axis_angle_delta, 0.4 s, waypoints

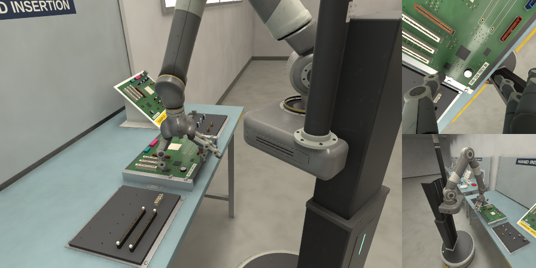R 352 251 81, -2 -3 -100, -42 -91 4, 114, tips 0 -67 179, 30 124 157, 0 71 181, -30 124 157. Base. Camera -322 658 575, 72 -53 -45, -61 -79 -6

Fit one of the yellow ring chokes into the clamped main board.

position: 0.0 0.0 0.0; gripper: 15.2; thumb: 0.0 -2.6 -0.4; index: 0.0 0.1 0.0; middle: 0.0 2.0 -0.3; ring: 0.0 -0.1 0.1
base: 0.0 0.0 0.0
